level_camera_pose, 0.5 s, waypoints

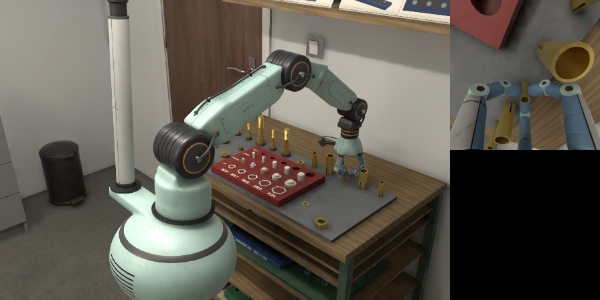R 401 823 1467, 1 100 1, 75 -1 66, 12, tips 0 -14 132, 12 7 133, -12 7 133. Base. Camera 1681, -1 44 90, 100 3 0
R600706617501600501575499566012t500500500i500500500m500500500 B500500500

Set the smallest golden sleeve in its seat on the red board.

R600705617501600501575499566000t500505496i492496495m507496495
